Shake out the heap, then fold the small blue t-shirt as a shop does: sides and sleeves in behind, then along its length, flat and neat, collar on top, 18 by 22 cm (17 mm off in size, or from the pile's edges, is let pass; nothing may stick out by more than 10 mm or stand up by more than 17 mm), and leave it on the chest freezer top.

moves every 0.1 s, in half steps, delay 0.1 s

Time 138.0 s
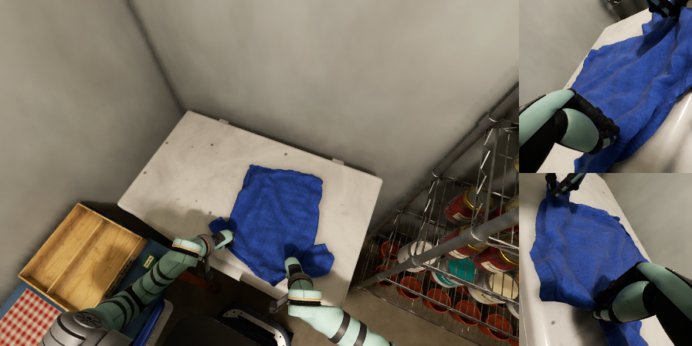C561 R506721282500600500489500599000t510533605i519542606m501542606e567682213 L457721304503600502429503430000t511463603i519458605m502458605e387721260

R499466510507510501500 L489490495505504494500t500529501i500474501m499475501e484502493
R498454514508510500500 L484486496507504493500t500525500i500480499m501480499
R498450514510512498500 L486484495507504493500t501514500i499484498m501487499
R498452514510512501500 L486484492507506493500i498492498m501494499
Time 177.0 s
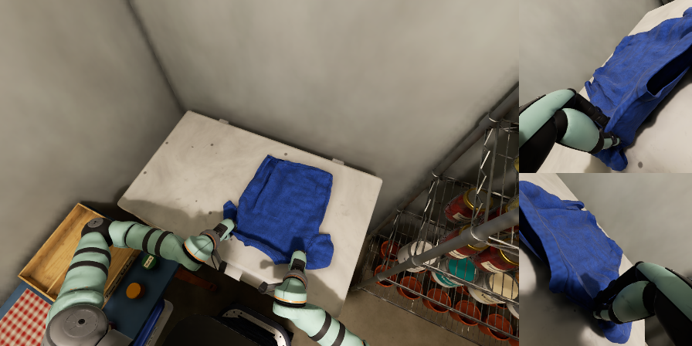C561 R510721289505599515535484592000t510533605i519542605m501542606e555699213 L459721313509599514450517415000t513468605i518457606m502462605e370682303

hold
hold
hold
R500496497
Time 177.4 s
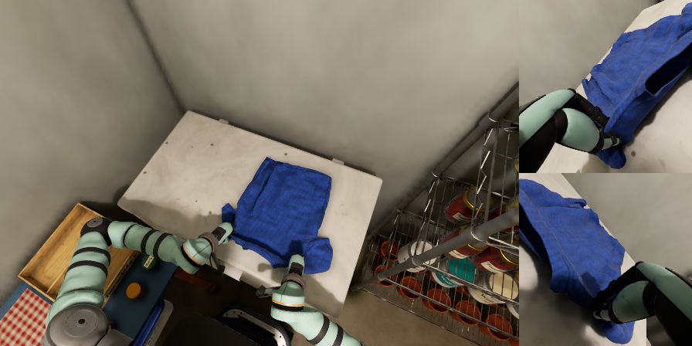C561 R509722287505599513535486593000t510533605i519542605m501542606e555700212 L458721311507599512450514414000t513468605i518457606m502462605e370681303

hold
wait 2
R501502499499500501500 L499502499
R500508497 L500506497
R500512497497500500500 L500512497499500501500
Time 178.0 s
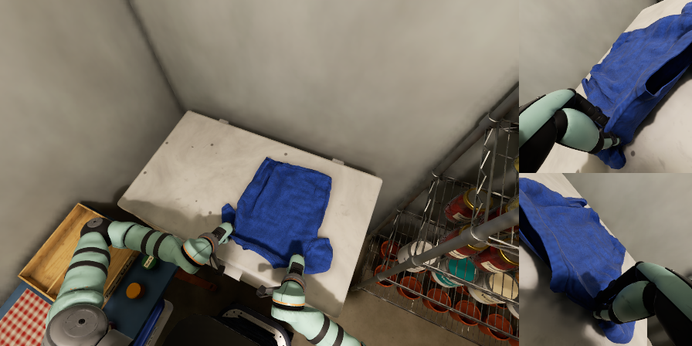C561 R509722287504599513535487593000t510533605i519542605m501542606e555700212 L458722311507599512450514414000t513468605i518457606m502462605e370681303

R500516497 L499516499497500503500
R501518499496500502500 L499518499497500503500
R501518499 L499518499496500502500
R500518500496500502500e504496501 L500518500496500502500
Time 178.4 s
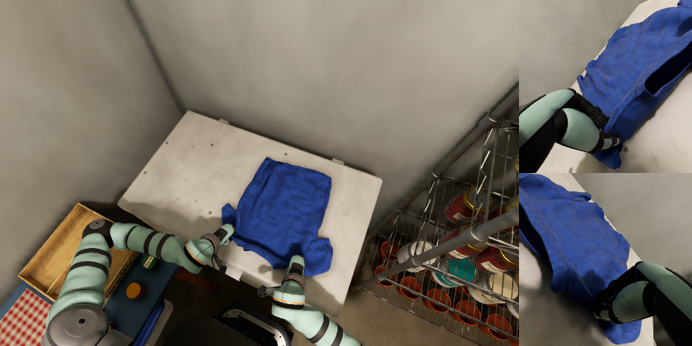C561 R509726286504599510535489593000t510533605i519542605m501542606e554701211 L458726311506599510450511414000t513468605i518457606m502462605e370683302

R501516501496500502500 L501516501496500502500
R501512501496500502500 L501512501497500503500
R500508500 L500508500497500503500
R500504500499500501500
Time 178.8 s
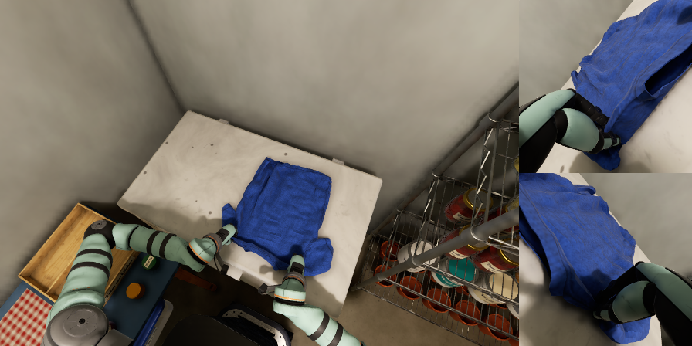C561 R509730287503600507535493593000t510533605i519542605m501542606e555700212 L458730312504600507450508414000t513468605i518457606m502462605e371684302

L499498499
hold
R500496497
hold
R500498497t504521492i497487494m503492496 Lt502480492i498512495m502505497
Rt503505498i499501500m502504500 Lt501495498i500498500m501493501
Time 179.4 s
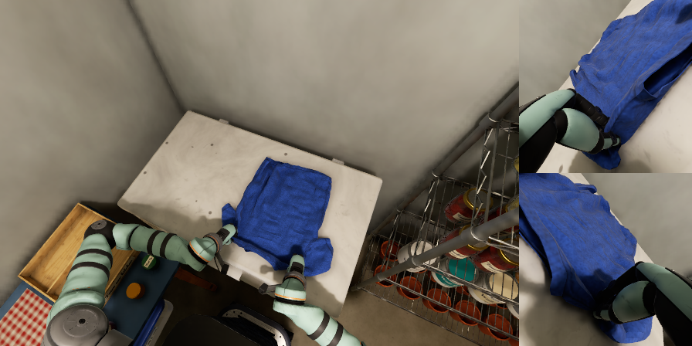C561 R509731287502600507535493593000t510533605i519542605m501542606e555700212 L458730312504600506450507414000t513468605i518457606m502462605e371684302

Rt502482500i501521501m501522500 Lt500517500i501478501m500474501
Rt502471499i499532500m501528499 Lt500528500i502469500m500469500
Rt501471499i498524499 Lt499528499i501475498m501475499
Rt500484498i498516498m501514498 Lt500516499i500487498m501485499
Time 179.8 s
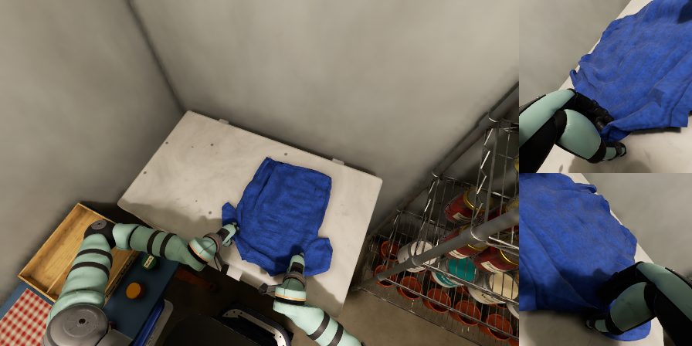C561 R510731287502600506535493593038t513515605i520565607m503565607e555700211 L458730312504600506450507414039t513486605i518433607m503436606e371684302

Rt500494499i499506499 Lt500506499
Lt500501500
Rm500501500
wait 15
R497478494 L498478493499500501500
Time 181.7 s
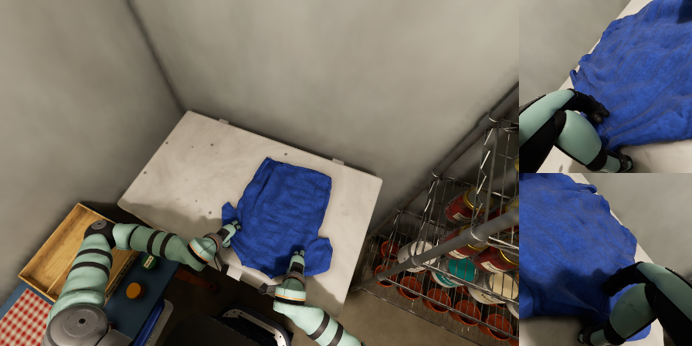C561 R509731287502600506535493593057t513504604i518574605m504574605e555700211 L458730312504600506450507414057t513496605i518426605m504426605e371684302

R495456490496500502500 L495456490496500502500
R495436490492498503500 L495434490493502504500e505460521
R497418492489496503500 L496418493490504507500e511444529
R498410496485496505500e510462551 L497412497488504510500e514434532
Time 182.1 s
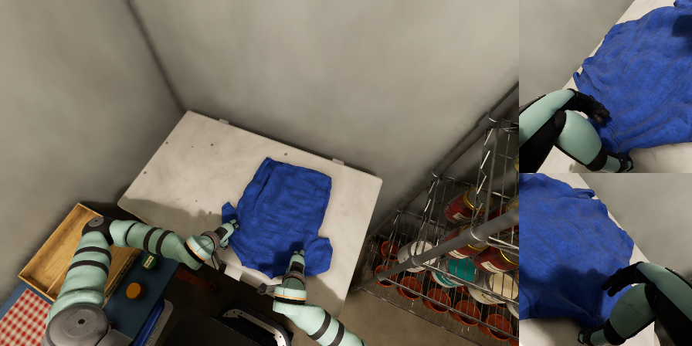C561 R509722286501600504535496594057t513504604i518574605m504574605e554699214 L457722310502600503449504414057t513496605i518426605m504426606e371679305

R503410500482494505500e517444560 L499410501485506510500
R507408504480494506500 L499408507483506512500
R509410505480494506500 L498410511482506513500
R510408507480492506500 L496408513483508512500
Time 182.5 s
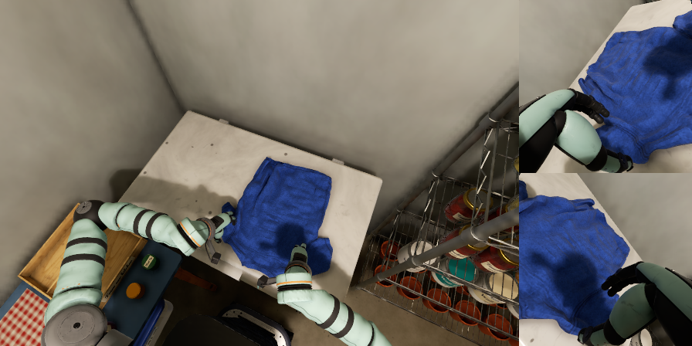C561 R509703285497600491531510595057t513504604i518574605m504574605e558687226 L457703311494600493446491416057t513496605i518426605m504426606e374664311

R513410507480492506500 L496408516483508512500
R516410509480494506500e515410531 L498410520483506512500
R519410515480494506500e507416528 L499412524483506512500
R522410521480492506500e502418524 L500412533485506513500
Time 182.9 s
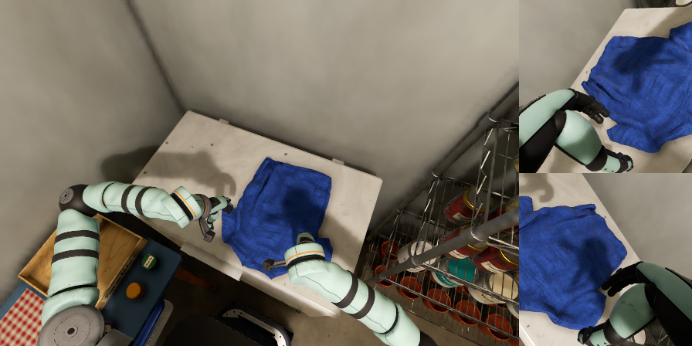C561 R512684287494597476525525594057t513504604i518574605m504574605e563665234 L456683314485597480443475422057t513496605i518426605m504426606e376647314

R523414522480492506500e499416518 L500414535485506513500
R520430519485494505500e498426511 L499430530486506509500
R516450515492498503500 L499450521492504506500
R509472505496498502500 L500472511497502503500
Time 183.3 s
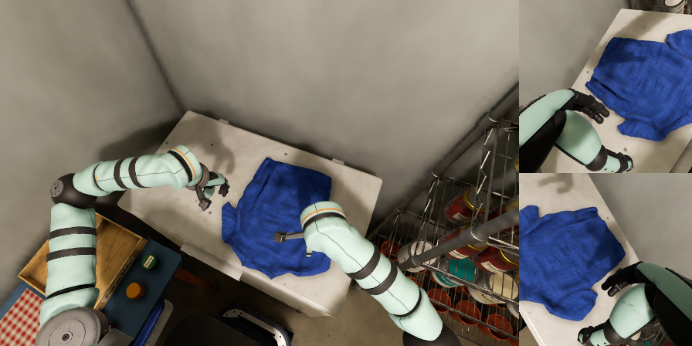C561 R517666292492592462519539590057t513504604i518574605m504574605e563647238 L455666321476592470442461428057t513496605i518426605m504426606e380636314

hold
L500496497
R499498499
B501500500
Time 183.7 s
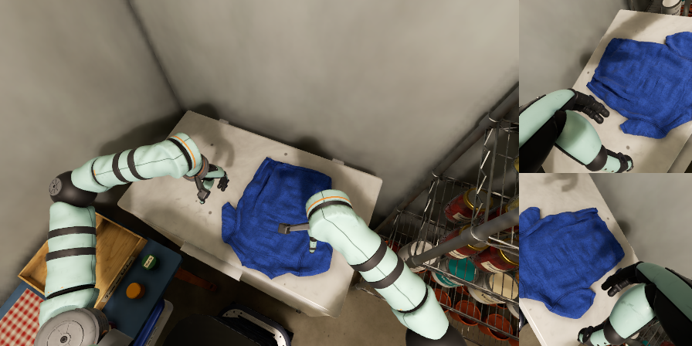C561 R518663293492591460518541589057t513504604i518574605m504574605e563643239 L455662323475592469442460429057t513496605i518426605m504426606e381633314

B509500500
B521500500
L503502506 B528500500
B526500500
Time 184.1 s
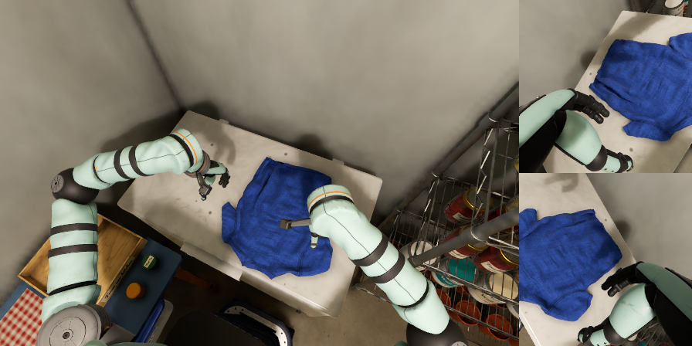C561 R520662297492592461518540590057t513504604i518574605m504574605e565644243 L457661327475592469442460429057t513496605i518426605m504426606e384633318

B515500500
hold
hold
hold
